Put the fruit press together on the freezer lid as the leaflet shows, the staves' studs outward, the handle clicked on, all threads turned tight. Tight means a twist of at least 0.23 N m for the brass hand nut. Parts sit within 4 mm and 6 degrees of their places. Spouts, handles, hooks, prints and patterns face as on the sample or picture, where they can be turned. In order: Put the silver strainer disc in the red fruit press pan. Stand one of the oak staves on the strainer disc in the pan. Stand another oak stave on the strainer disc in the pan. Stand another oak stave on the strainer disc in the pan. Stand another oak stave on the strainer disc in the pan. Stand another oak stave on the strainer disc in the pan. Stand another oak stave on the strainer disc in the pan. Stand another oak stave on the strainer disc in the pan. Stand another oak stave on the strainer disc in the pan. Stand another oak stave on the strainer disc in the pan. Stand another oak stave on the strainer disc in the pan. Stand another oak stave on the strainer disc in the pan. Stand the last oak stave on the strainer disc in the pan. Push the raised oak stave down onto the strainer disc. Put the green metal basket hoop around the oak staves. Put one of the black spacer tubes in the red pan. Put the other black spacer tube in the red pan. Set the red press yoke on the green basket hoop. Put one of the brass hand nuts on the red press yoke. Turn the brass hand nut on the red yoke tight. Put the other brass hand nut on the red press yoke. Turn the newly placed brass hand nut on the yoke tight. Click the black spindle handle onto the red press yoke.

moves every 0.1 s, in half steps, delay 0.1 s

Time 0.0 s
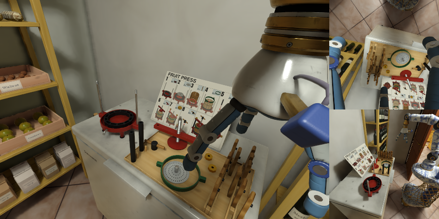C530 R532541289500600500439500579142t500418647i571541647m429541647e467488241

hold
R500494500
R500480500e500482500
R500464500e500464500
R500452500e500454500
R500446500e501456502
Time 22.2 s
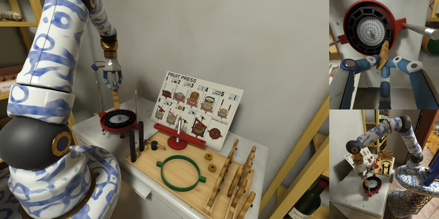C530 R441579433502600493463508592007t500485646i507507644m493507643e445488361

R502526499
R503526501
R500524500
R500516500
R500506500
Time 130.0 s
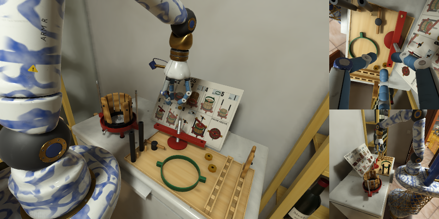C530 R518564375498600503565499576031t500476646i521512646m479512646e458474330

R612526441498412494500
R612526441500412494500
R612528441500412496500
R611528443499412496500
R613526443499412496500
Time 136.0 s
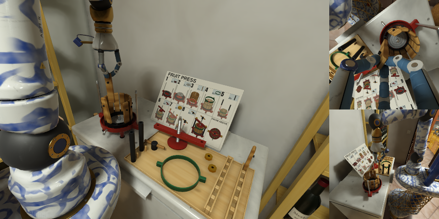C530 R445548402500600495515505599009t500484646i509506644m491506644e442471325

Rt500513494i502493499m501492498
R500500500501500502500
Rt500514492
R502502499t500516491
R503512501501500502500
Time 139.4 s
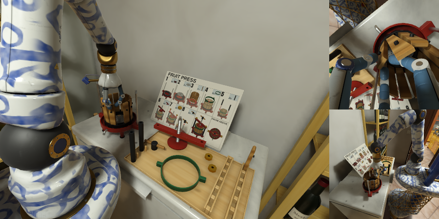C530 R445584403497600496515504599024t500478647i516510646m483510646e445475339

R501472497t500498500
R505446496500498500500m498501500
R515426490500496500500t500499500i501501501
R546428468502490499500
R580444445502482499500
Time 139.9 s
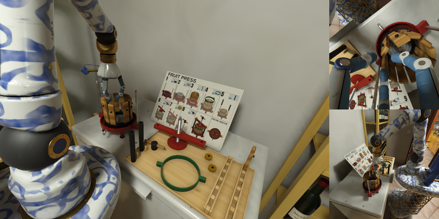C530 R450570400498600497512503599031t500476647i520512647m480512646e444472329

R601472432504476499500
R612498428503472497500
R617512431501472497500
R621514436501472497500
R625514440501470497500
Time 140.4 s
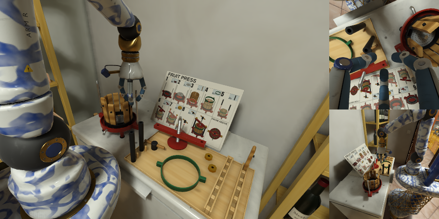C530 R479568382499600500488500599032t500476647i520512647m479512646e445470318

R627514446501470497500
R632514453499472498500
R633514457499472498500
R633514461499470496500
R636514464500470496500
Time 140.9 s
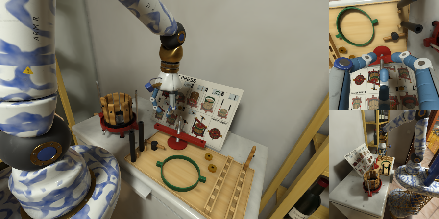C530 R513572370499600500461499592032t500476647i520512647m479512646e456472324

R635516467501472497500
R637516466499472498500
R637514466499472498500
R637514466501470497500
R637516466501470497500
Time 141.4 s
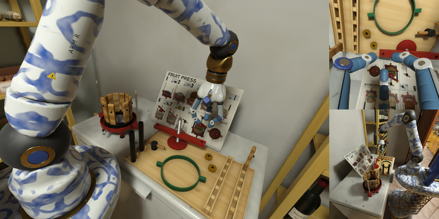C530 R548575361499600501439499579032t500476647i520512647m479512646e478482331

R637516466500472496500
R636516469499472496500e596578507
R629518469499472498500e597590502
R604534476501478497500e580586498
R575548483501484497500
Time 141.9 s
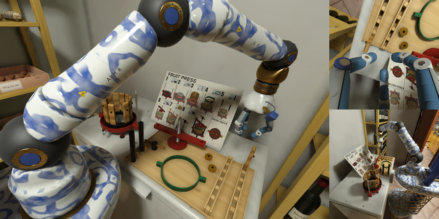C530 R580580352499600500422499562032t500476647i520512647m479512646e503503332

R540546492
R516536496
R504520499
hold
hold
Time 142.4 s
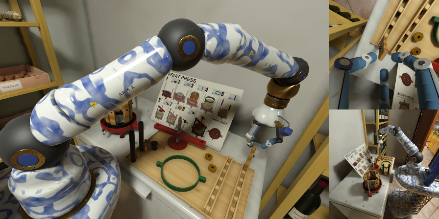C530 R586587351500600500419500559032t500476647i520512647m479512646e508510331

hold
R498514501500498500500
R496528501500496500500t500503500i497498500m502499500
R499534503t500509500i492495500m507496500
R498532501t500512500i490493500m510494500
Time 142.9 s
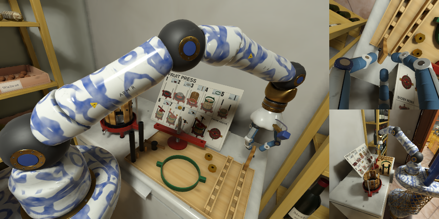C530 R585592351500600500418500558026t500479647i518511647m481511647e508510332

R498520501t500504500i498498499m503498500
Rt500504498i493496496m506496497
R500502500t500509494i487492492m512493492
Rt500515492i482489489m518489489
Ri485490491m516490490
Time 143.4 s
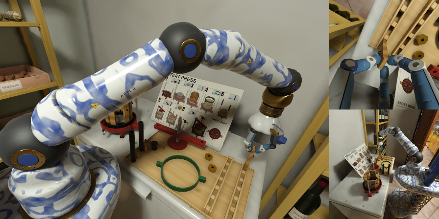C530 R585594351500600500418500558010t500485646i508507644m490508644e509511332

Rt500514493i489490493m512490493
Rt500510495i497493497m502493498
Ri497492497
R500498500t500511495
R500488500i497491497m502492497
R498472501
R498448501
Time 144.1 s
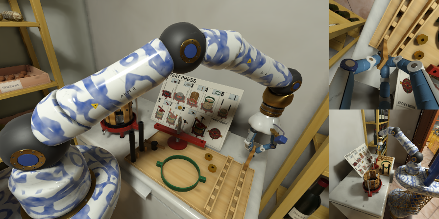C530 R585593351500600500418500558008t500484646i508507645m491507644e508510332

R491428504
R457422516500504500500t500513493i498491496m502492497
R419428530500510500500
R394444542498514501500t500514492i498490496m502492497
R383458546498516501500t500516492i496489496m503490496
